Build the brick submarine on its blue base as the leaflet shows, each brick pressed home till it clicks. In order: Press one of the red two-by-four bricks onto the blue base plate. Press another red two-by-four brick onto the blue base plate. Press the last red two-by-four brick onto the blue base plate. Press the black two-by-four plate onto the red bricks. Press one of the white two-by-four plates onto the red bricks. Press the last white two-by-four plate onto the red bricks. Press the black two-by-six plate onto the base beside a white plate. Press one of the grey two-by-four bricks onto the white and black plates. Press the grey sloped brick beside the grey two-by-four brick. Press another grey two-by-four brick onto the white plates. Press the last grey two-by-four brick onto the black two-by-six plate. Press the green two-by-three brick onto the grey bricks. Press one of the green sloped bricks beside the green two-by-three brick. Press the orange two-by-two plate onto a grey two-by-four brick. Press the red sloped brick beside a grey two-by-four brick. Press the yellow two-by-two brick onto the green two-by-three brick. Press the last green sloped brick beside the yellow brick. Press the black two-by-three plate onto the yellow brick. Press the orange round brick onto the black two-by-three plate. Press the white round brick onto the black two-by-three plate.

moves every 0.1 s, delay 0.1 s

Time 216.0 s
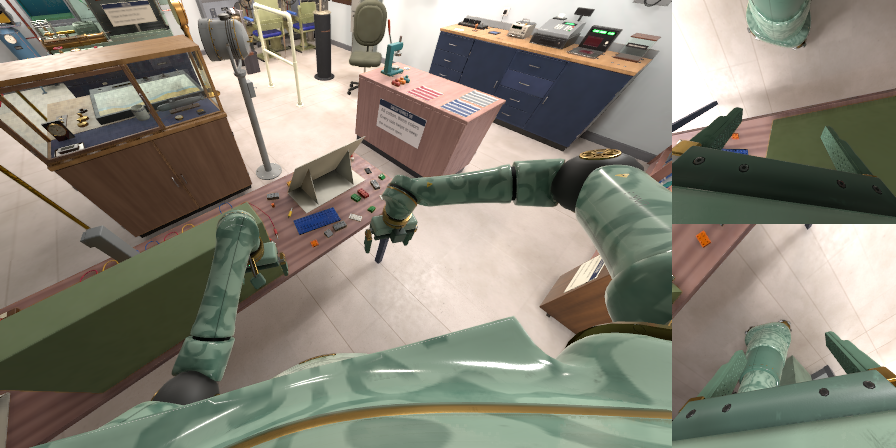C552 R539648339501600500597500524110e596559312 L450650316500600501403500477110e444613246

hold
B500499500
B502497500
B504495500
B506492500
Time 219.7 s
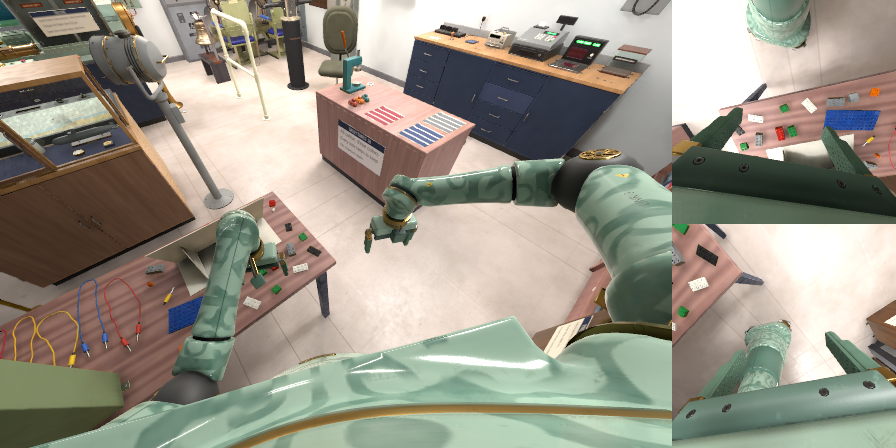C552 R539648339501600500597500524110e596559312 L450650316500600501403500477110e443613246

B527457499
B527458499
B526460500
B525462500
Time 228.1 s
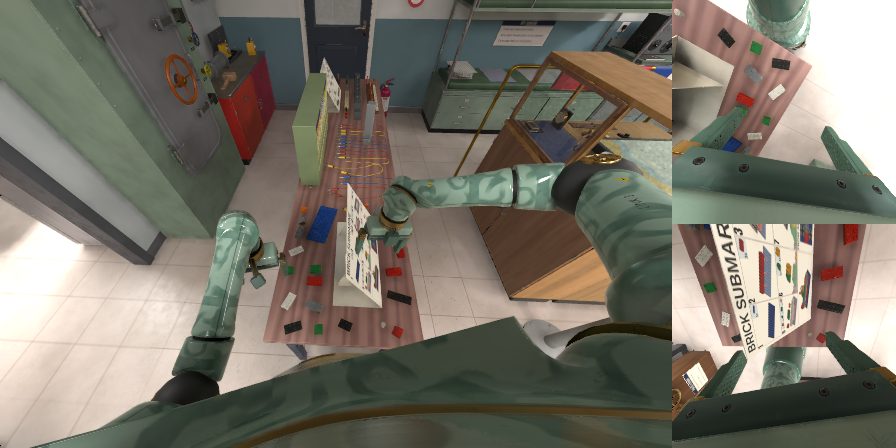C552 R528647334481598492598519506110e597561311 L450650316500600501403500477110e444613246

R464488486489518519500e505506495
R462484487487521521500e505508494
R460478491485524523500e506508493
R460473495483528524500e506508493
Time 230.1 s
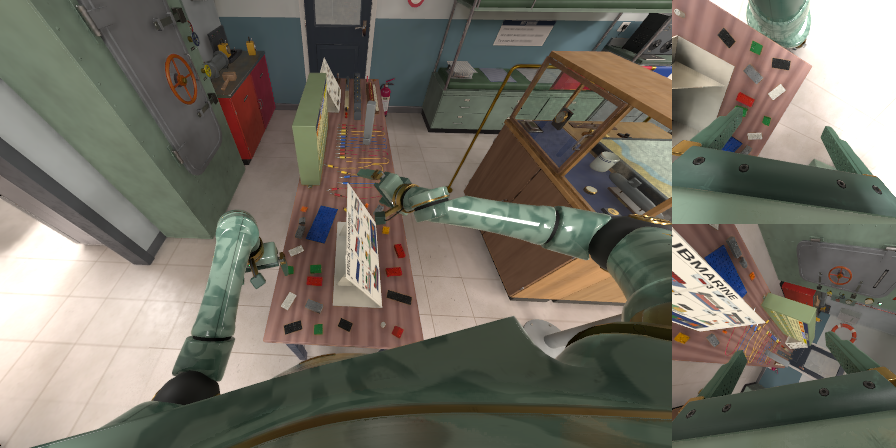C552 R529618371459551576441422520110e611574294 L450650316500600501403500477110e444613246

R540534476467534511500e505504491
R536530470469532509500e505503492
R532527465471529506500e505502492
R527522462473525504500e504501493
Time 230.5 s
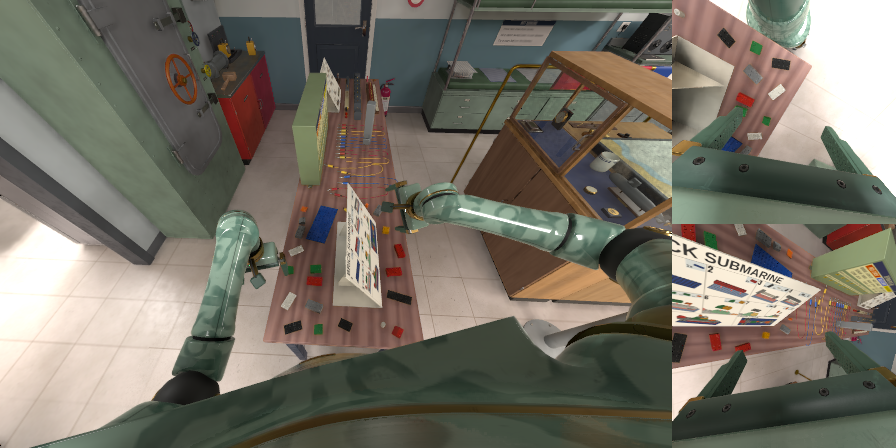C552 R547633359485582555482443580110e615575289 L450650316500600501403500477110e444613246

R523517461474523503500e504501493
R520512463477520502500e504500494
R517508465479518501500e504499495
R515504468481515500500e504499496
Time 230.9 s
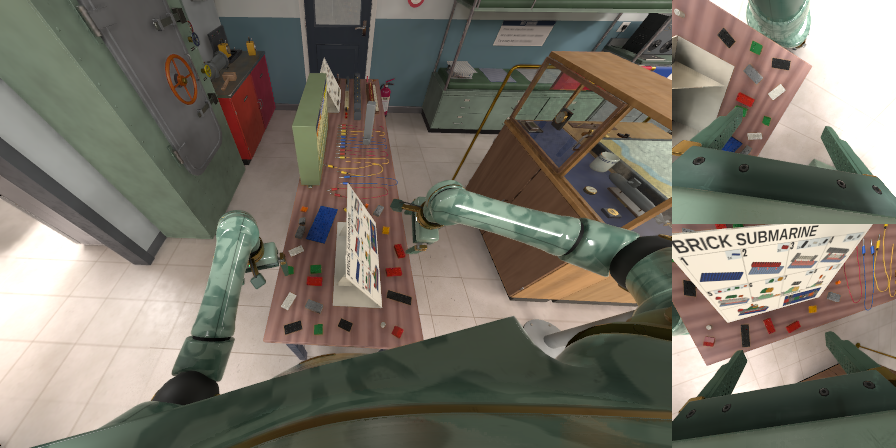C552 R556639343495596527512473596110e617576286 L450650316500600501403500477110e443613246

R513501471484512499500e503500496
R510500475486510499500e502500497
R508499479488508499500e502499498
R507499483491506499500e501499498
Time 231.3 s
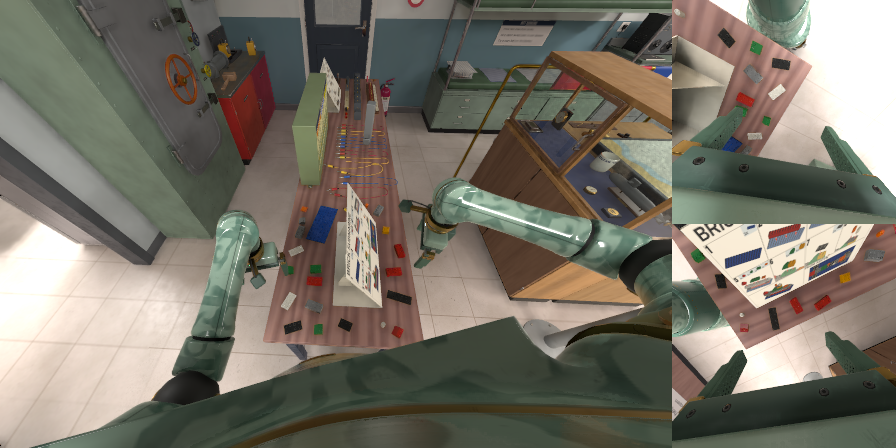C552 R560639333498600509526492596110e618575285 L450650316500600501403500477110e444613246

R505498488494505499500e501500498
R503499492496503499500
R501499496497501499500
hold
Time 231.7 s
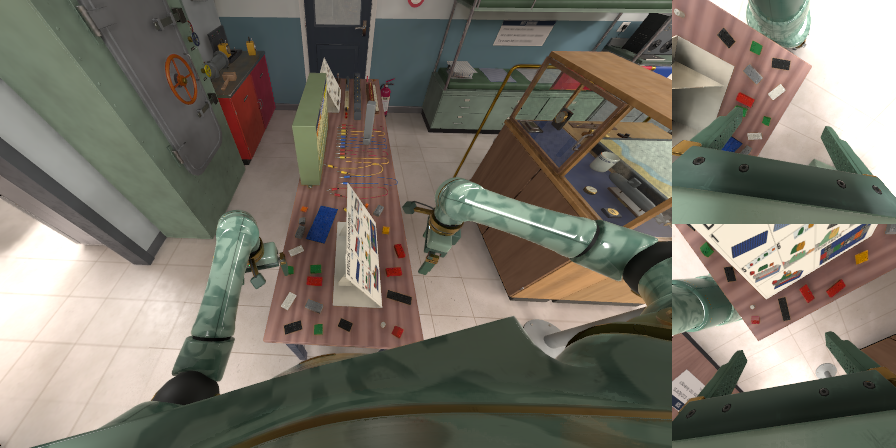C552 R562639328500600501531499595110e619575284 L450650316500600501403500477110e444613246

R500500500500500500500
hold
hold
R500499499500500500460 L502498502500508500460
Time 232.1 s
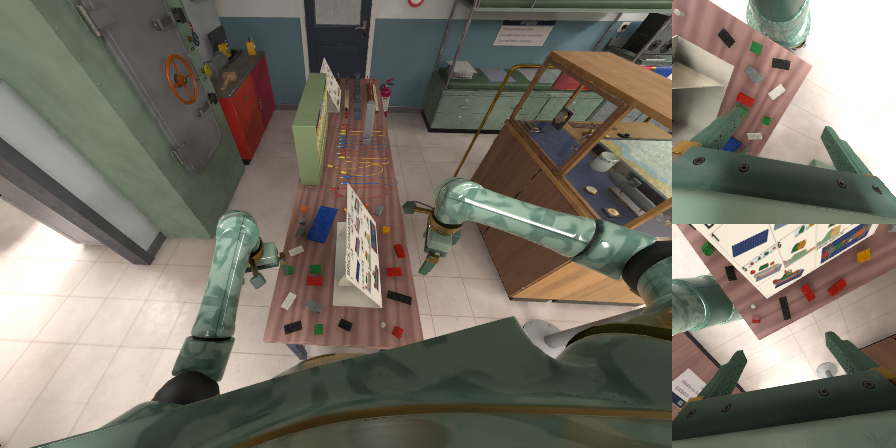C552 R562639328500600500531500595110e618575284 L450650316500600501403500477110e444613246

R500499499500500500460 L504497504500515500460
R500500500500500500460 L506496506500518500460
R500500500500500500480 L508495508500518500476
L509494510500518500500
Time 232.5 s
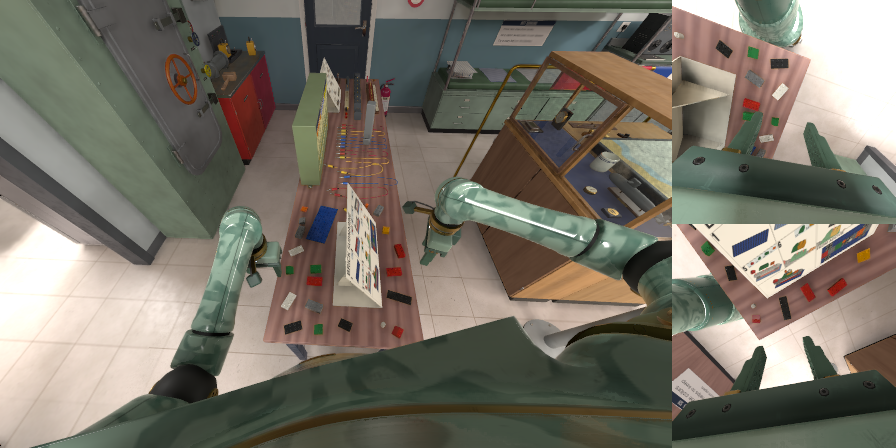C552 R562639328500600500531500595050e619575284 L453648318500600501400500498046e442612248

L510493510500518500500
L510493510500518500500
L510494510500518499500
L509494511500518499500
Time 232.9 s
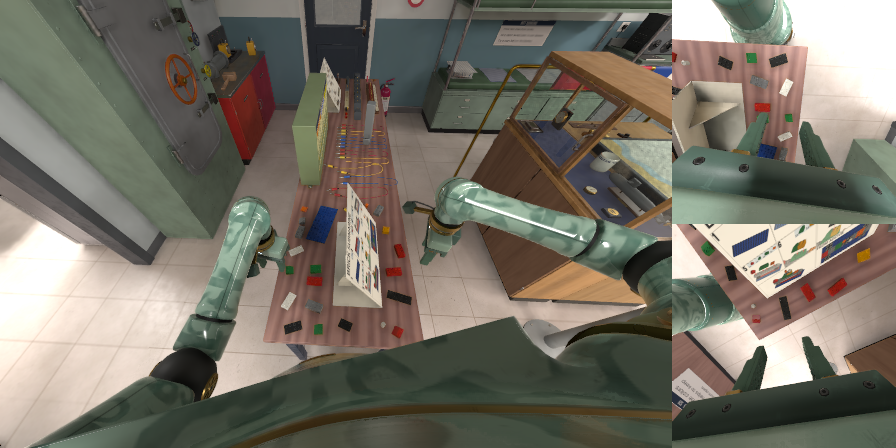C552 R562639328500600500531500595050e619575284 L457646323500600500403500525046e441610253

L510493511500518500500
L510493510500518500500
L510493510500518500500
L510493511501518500500
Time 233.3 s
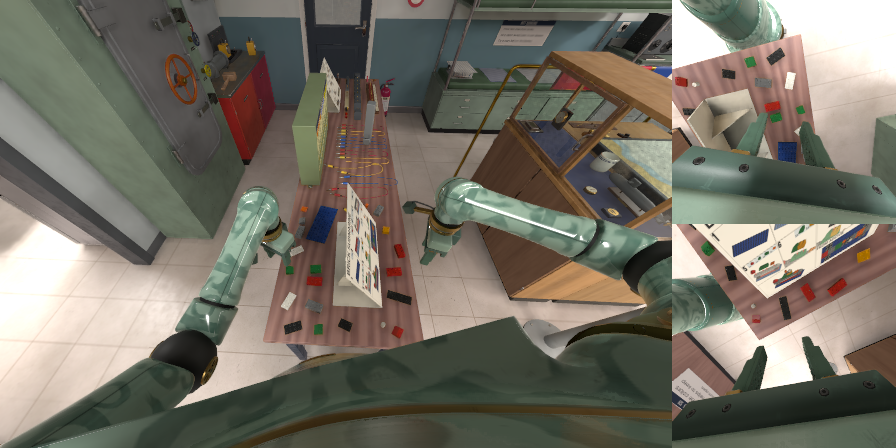C552 R562639328500600500531500595050e619575284 L461643328500600500416500554046e441605261

L510493511501518499500
L510493510500518499500
L510493510500518500500
L510493511500518500500
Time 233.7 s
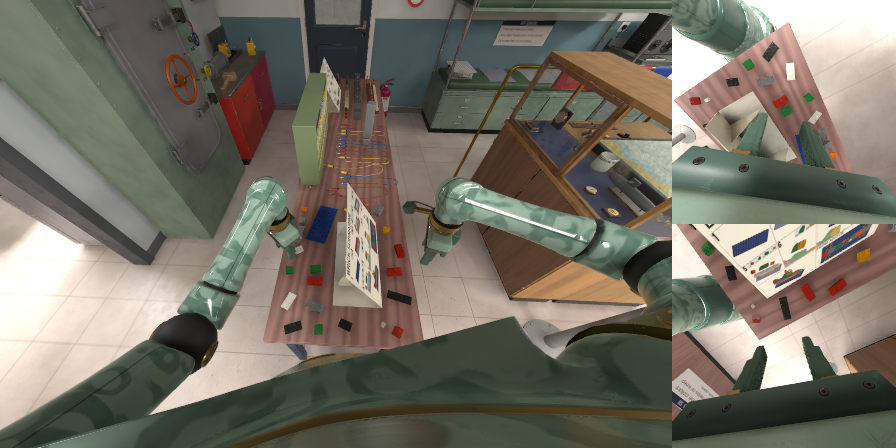C552 R562639328500600500531500595050e619575284 L466640333500600500434500575046e441601266

L510493511500518500500
L510493510500518500500
L510493510500517500500
L510493510500517500500
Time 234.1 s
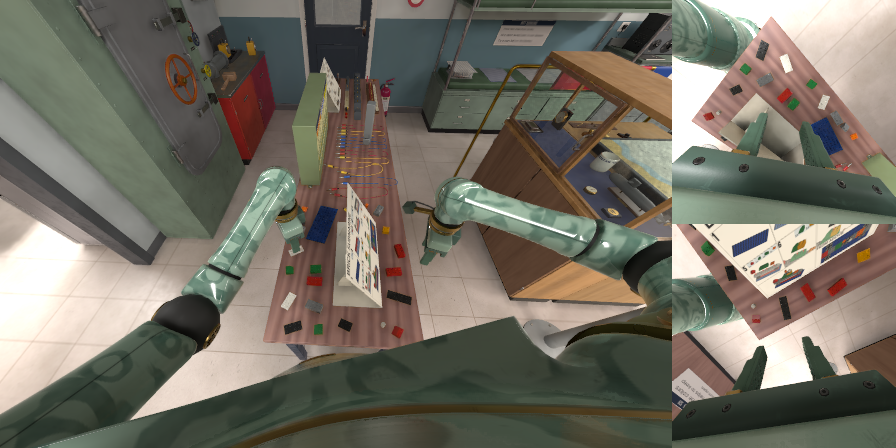C552 R562639328500600500531500595050e619575284 L470637337500600500454500589046e442597271

L510493510500518499500
L510494510500518499500
L509494510501518500500
L508494509501518500500
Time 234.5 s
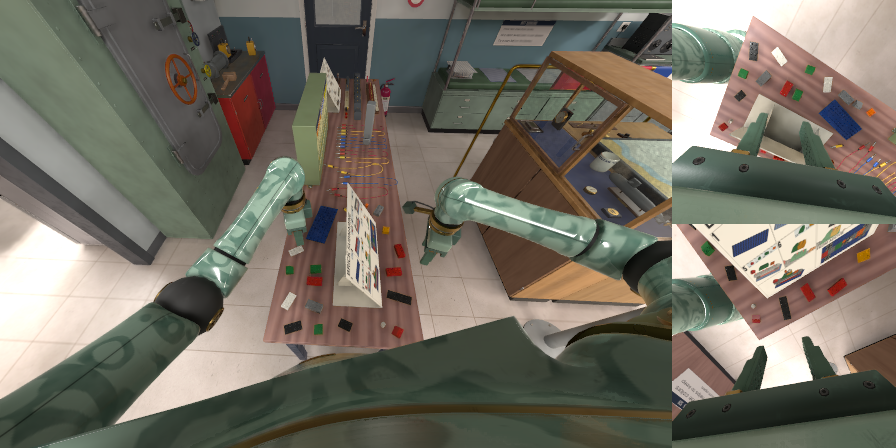C552 R562639328500600500531500595050e619575284 L475634343500600500483500599046e444590277

L507495507500517500500
L504496505500514500500
L502498503500510499500
L501499501
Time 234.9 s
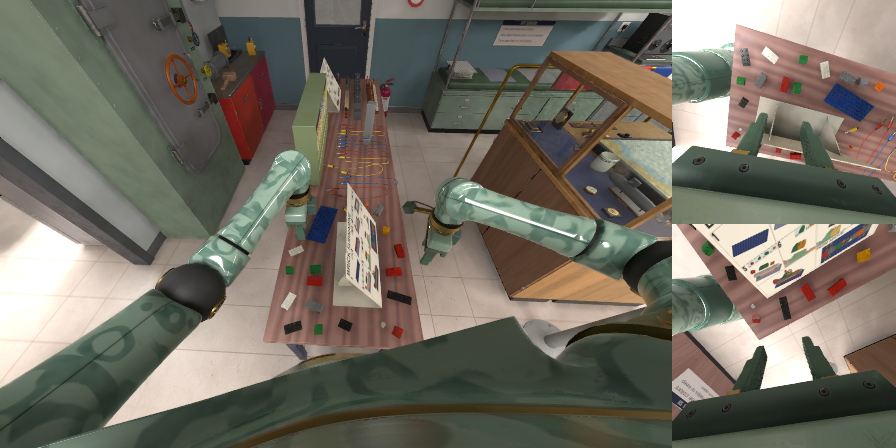C552 R562639328500600500531500595050e618575284 L477633345500600500503500600046e445587280

L500499500500501500500
hold
hold
L500500499
R500502500 L500502499
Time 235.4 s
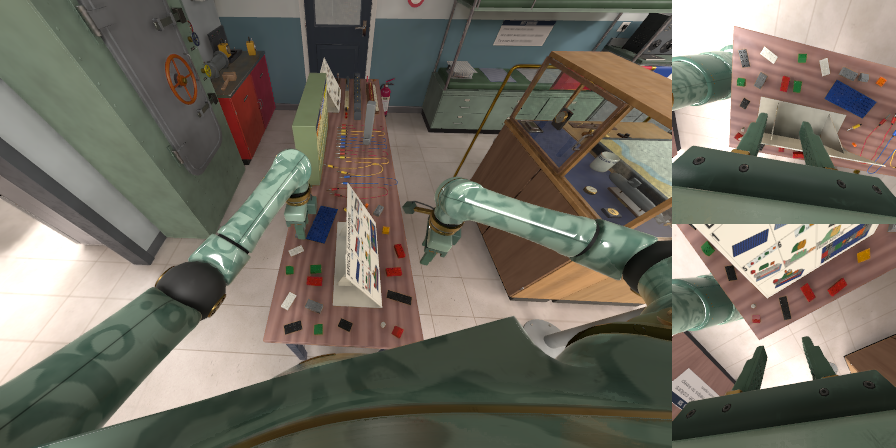C552 R562639328500600500531500595050e618575284 L477633345500600500505500600046e445587280

R500506500e501504501 L500506499e499506500
R500510499e501508502 L500510500e499512500
R500514499e501512502 L500514500e500517500
R500518500e501515502 L500518500e500520500
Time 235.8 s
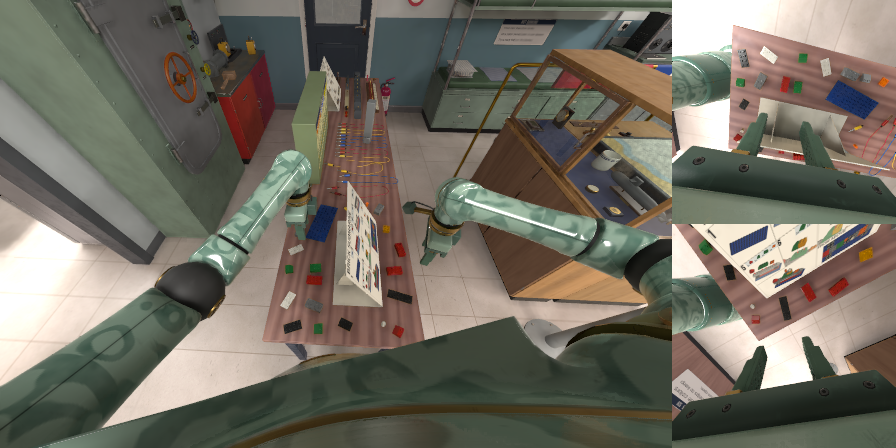C552 R562639328500600500531500595050e619573284 L477633345500600500505500600046e445586280

R499522500e500519502 L500522500e500522500
R499525500e500521501 L499526500e500523499
R500526499e500521501 L500526500e500523499
R500524499e500521501 L500524499e500523499
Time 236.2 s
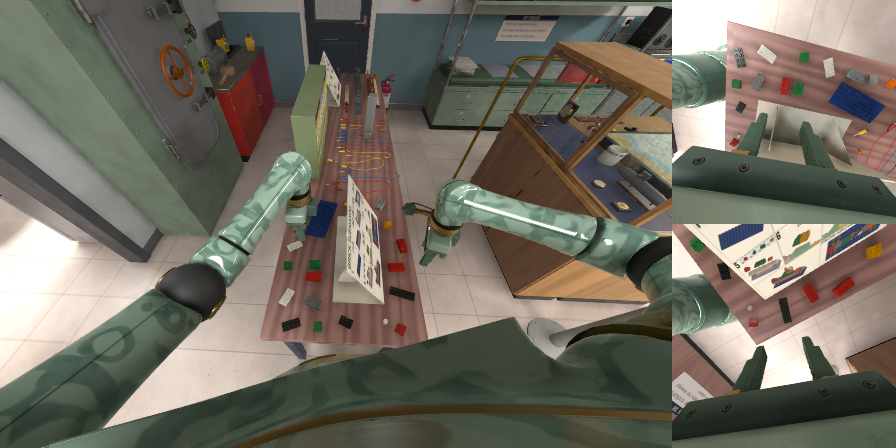C552 R562641328500600500531500595050e619573285 L477635345500600500505500600046e446587280

R500521500e500520501 L500521499e499522500
R500519500e501518501 L500519500e499522500
R500521500e501519501 L500521500e500523500
R500520500e500520501 L500520500e500523500
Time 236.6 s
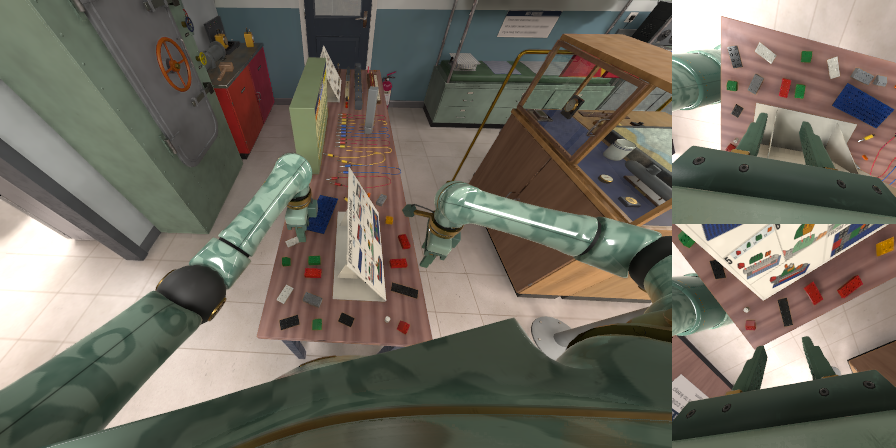C552 R563641327500600500531500595050e619571284 L477635344500600500505500600046e445587279

R500520499e500520501 L500520499e499523500
R500520499e501519501 L500520499e499523500
R500521499e500519502 L500521499e500523500
R500520500e500519502 L500520500e500522501
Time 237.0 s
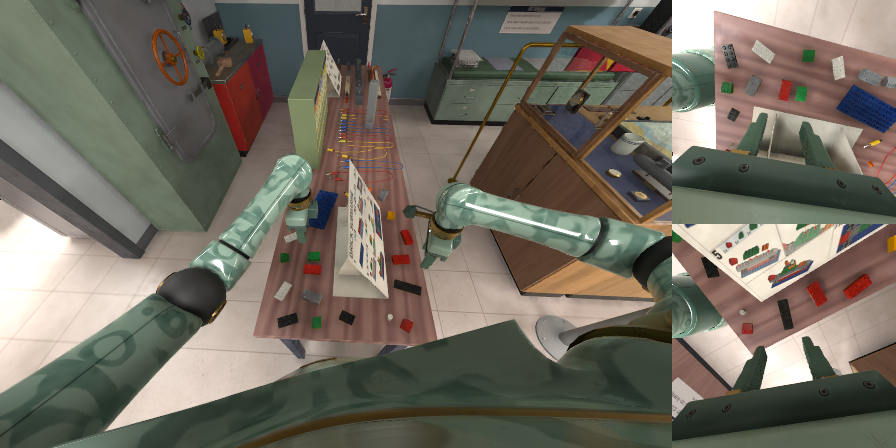C552 R563641326500600500531500595050e620572284 L477635343500600500505500600046e446589278

R500520500e500520502 L500521500e499522501
R500520500e501519502 L499520500e499523501
R499520500e501519502 L500520499e500524500
R499521499e500520502 L500521499e500523500
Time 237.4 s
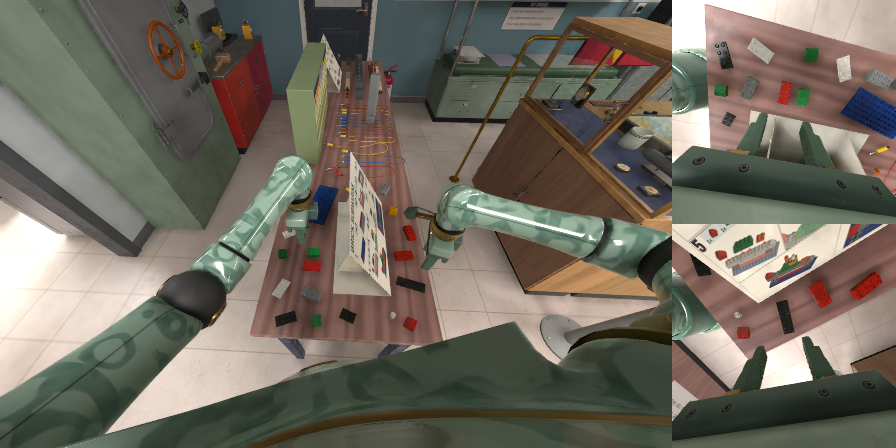C552 R563641325500600500531500595050e620570284 L478634342500600500505500600046e446588278

R500520499e501519501 L500520500e499522501
R500519499e501519502 L500520500e499522501
R500519500e501519502 L500520500e499523501
R500520500e501519502 L500520499e499524501
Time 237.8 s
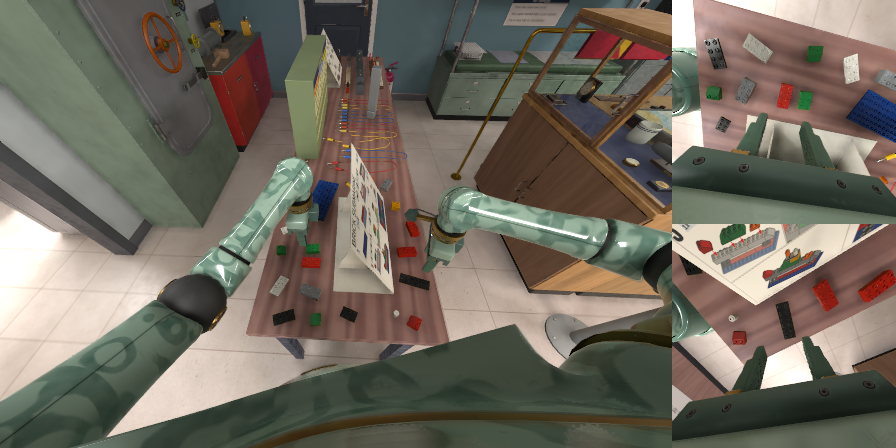C552 R563641324500600500531500595050e621571283 L478635340500600500505500600046e446591276

R500521499e501519502 L500520499e499524501
R500521499e501519502 L500521500e499524501
R500520500e501519502 L500520500e499524502
R500520500e501519503 L500520500e499524501
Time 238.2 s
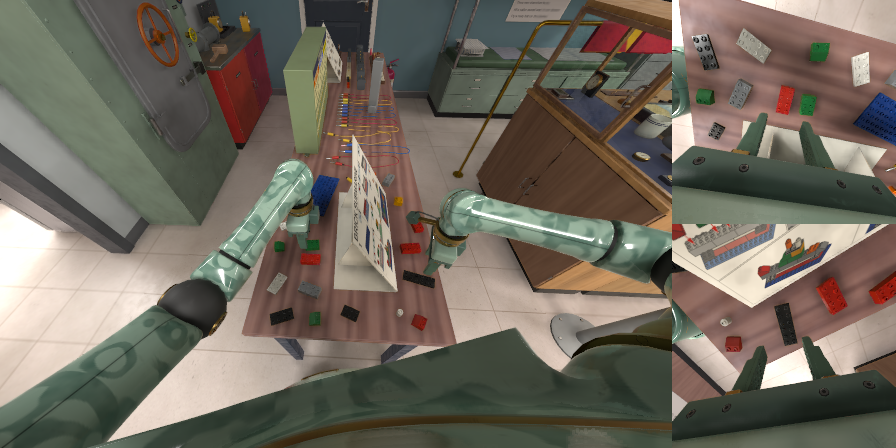C552 R564641322500600500531500595050e622569282 L479635339500600500505500600046e446590275

R500518500e501518503 L500518500e498524502
R500515500e502517503 L500515499e498524502
R500510500e502512502 L500510499e499518502
R500506500e501506502 L500506500e499510501
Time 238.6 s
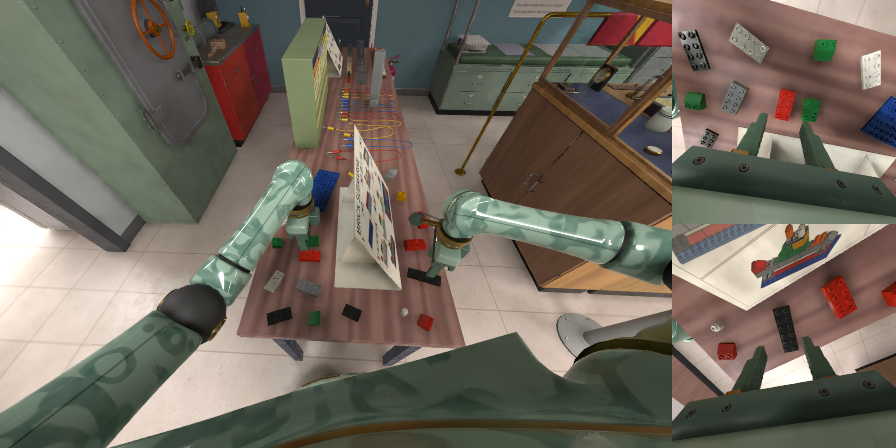C552 R565639319500600500531500595050e623567280 L479633336500600500505500600046e446592273

hold
hold
R500501499
R503506500
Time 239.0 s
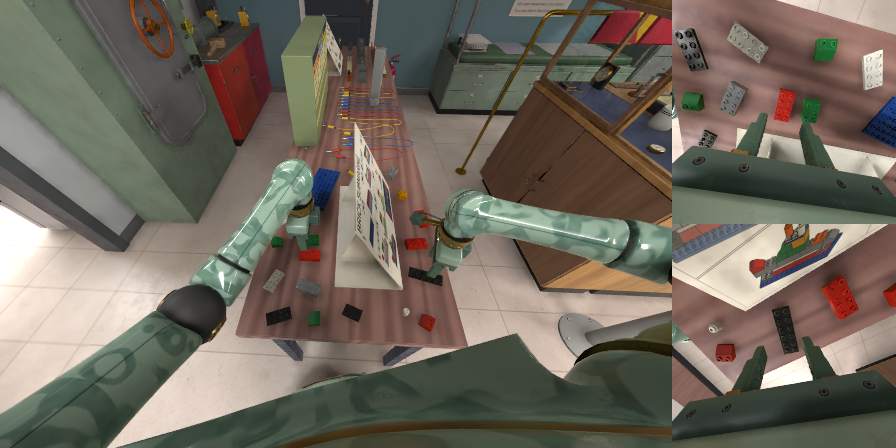C552 R565638319500600500531500595050e624567280 L479632336500600500505500600046e445593273

R505512501500499500500
R504521501
R501528500
R500531499
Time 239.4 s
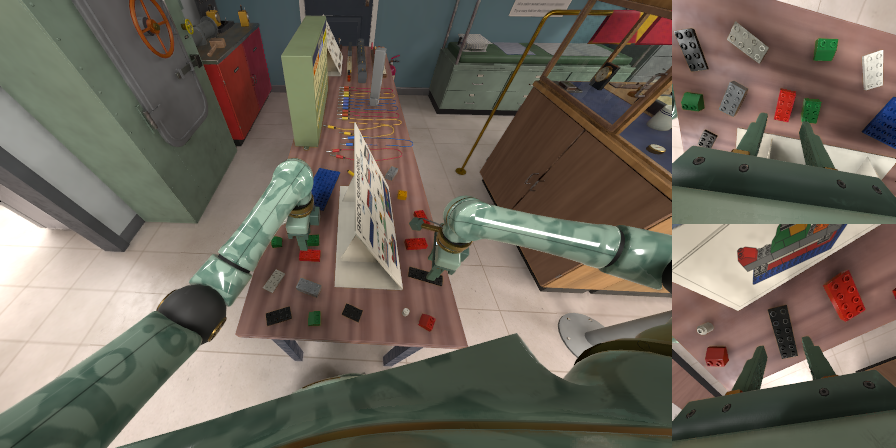C552 R566645320500600500531500595050e623569280 L479632336500600500505500600046e445593273

R500529500
R500521500
R500513500
R500506499
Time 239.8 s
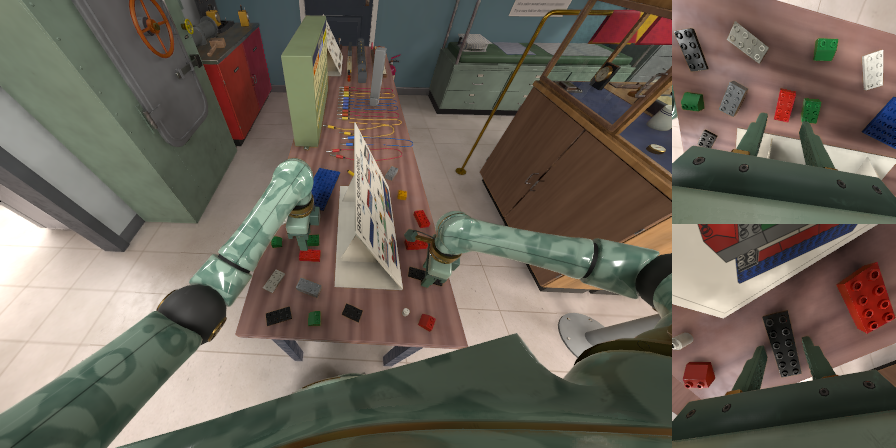C552 R566656320500600500531500595050e620575279 L479632336500600500505500600046e445593273

hold
R500502499500500500460
R500502499500500500460
R500502499500500500461
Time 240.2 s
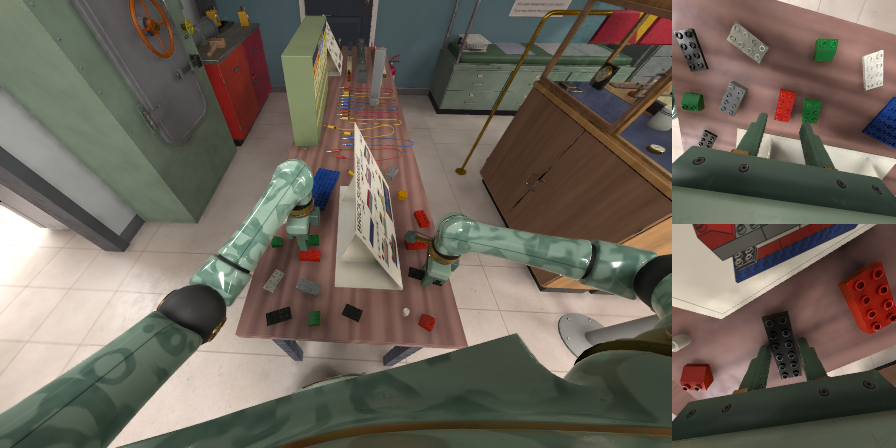C552 R566657320500600500531500595031e620576279 L479632336500600500505500600046e446593273

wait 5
R500496500
R500490499
R500482500
R500480499500501500500
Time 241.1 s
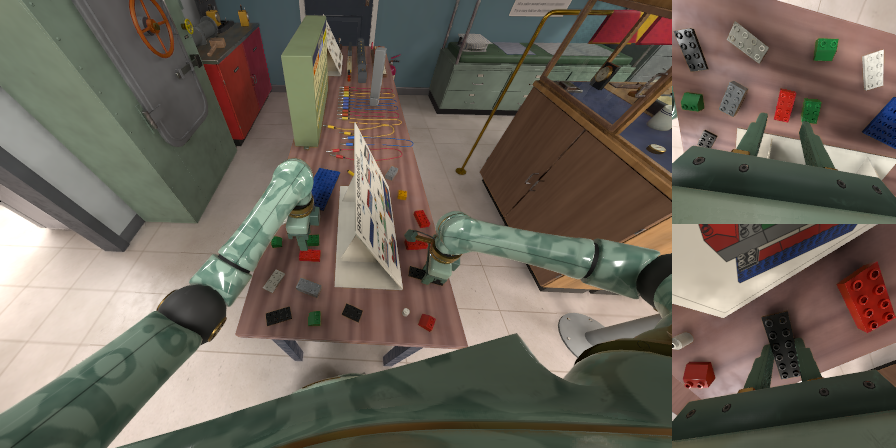C552 R566655319500600500531500595031e621575279 L479632336500600500505500600046e445593273

R499488496500508500500
R499497492500515500500
R498502487500518500500
R497503484500519500500
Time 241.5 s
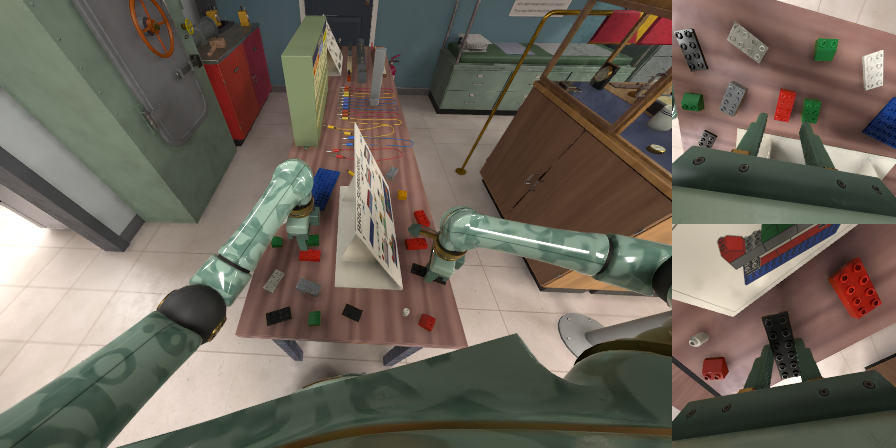C552 R566650318500600500541500591031e622572279 L479632336500600500505500600046e446593273

R497504481500519500500
R498504479500518500500
R498505479499518500500
R497507481499519501500
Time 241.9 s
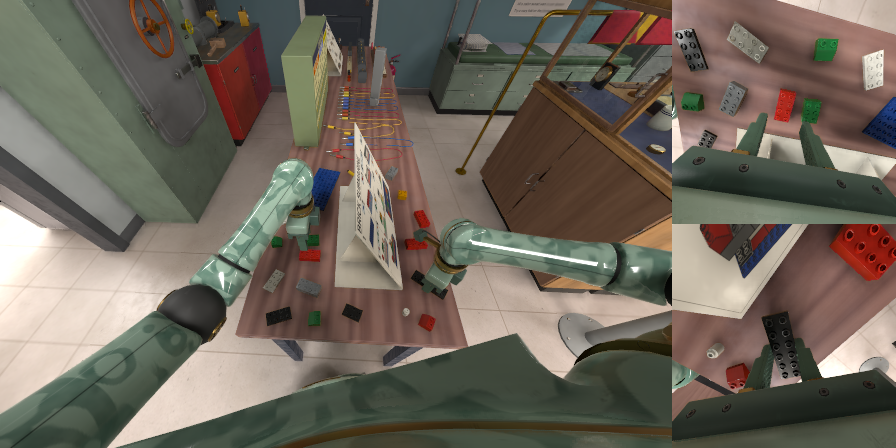C552 R565651310500600500565500576031e624572276 L479632336500600500505500600046e446593273

R497509485500519501500
R498509489500518500500
R499507494500514500500
R500505497500510500500
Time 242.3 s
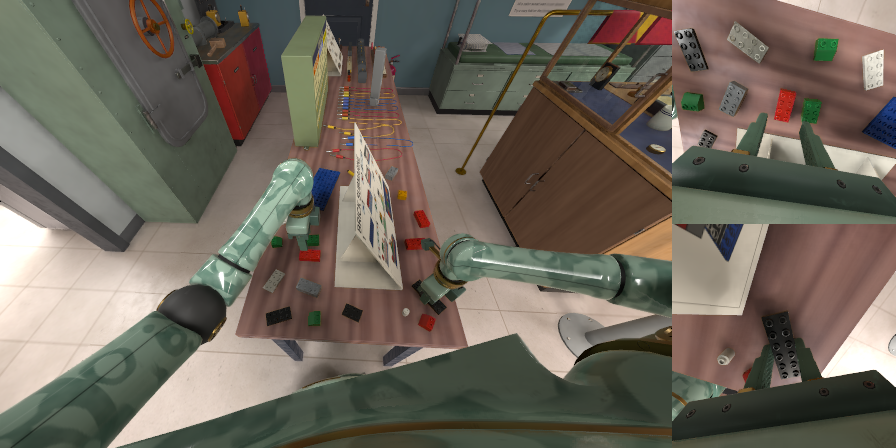C552 R564655303500600500584500554031e624573274 L479632336500600500505500600046e445593273

R500504499500506500500
R500503500
R500503500
hold
